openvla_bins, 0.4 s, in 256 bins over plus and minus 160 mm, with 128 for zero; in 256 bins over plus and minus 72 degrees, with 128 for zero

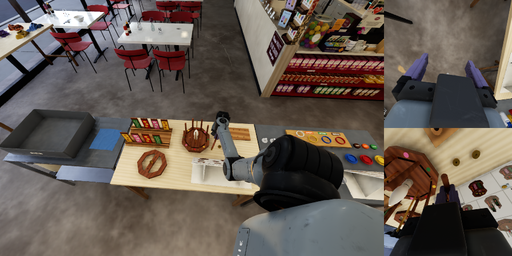R 180 65 1044, -4 63 77, 90 36 -25, 11. L -175 566 496, -17 51 85, 41 -75 53, 94. Base. Head -66 55. Camera 1050, 0 -57 -82

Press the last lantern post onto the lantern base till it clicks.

122 122 127 145 121 107 0 128 128 128 128 128 128 255 128 128 128 128 128
